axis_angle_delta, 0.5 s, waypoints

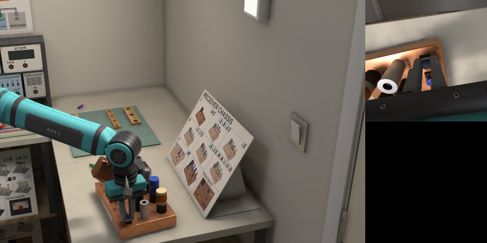R -23 -593 65, 0 0 -100, -49 87 0, 15. Base. Camera -1236 -869 948, 90 8 -42, 9 -100 0

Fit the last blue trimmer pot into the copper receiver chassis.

position: 0.0 0.0 0.0; rotation: -0.42 0.86 0.29 0.1; gripper: 3.2
base: 0.0 0.0 0.0
